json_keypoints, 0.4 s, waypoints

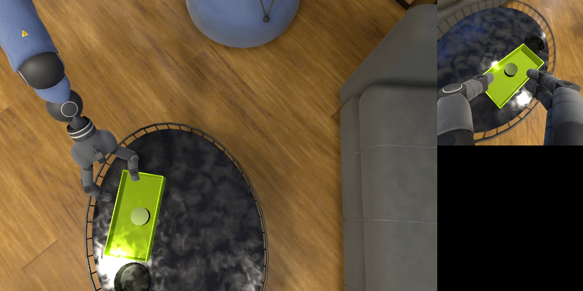R 1018 -313 557, 56 33 -76, 61 -78 11, 65, tips 0 -45 177, 15 42 178, -15 44 178. Camera 1108 -35 1479, -23 -2 -97, -8 100 0
{"arm": {"points": [950.4, -352.6, 647.6, 991.8, -279.3, 552.2, 1043.9, -345.9, 561.6], "thumb": [0.0, -44.6, 177.0], "index": [15.2, 42.4, 177.6], "middle": [-15.2, 43.6, 177.9]}}

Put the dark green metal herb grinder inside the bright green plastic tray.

{"done": true}
